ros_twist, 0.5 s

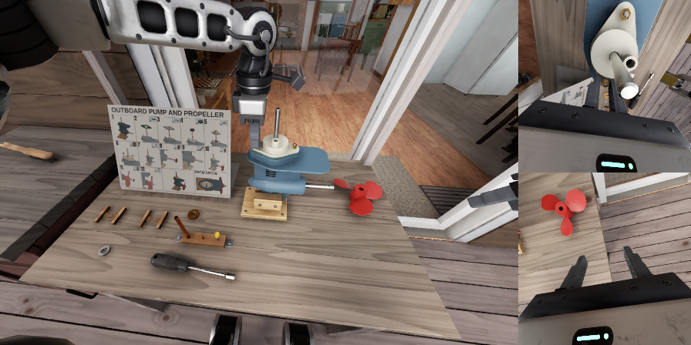R 357 -439 232, 34 0 -94, 0 -100 0, 66. L 477 48 266, 0 0 -100, -100 0 0, 16. Base. Head 5 45. Camera 121 7 511, 71 6 -71, 9 -100 0

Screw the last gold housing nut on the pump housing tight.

right_twist: {linear: {x: 0.000, y: 0.000, z: 0.000}, angular: {x: 0.00, y: 0.00, z: 0.00}}
right_gripper: {position: 0.066}
left_twist: {linear: {x: -0.004, y: -0.001, z: 0.000}, angular: {x: 0.00, y: 0.00, z: 1.09}}
left_gripper: {position: 0.016}
cmd_vel: {linear: {x: 0.000, y: 0.000}, angular: {z: 0.000}}
head: {pan: 0.00, tilt: 0.00}
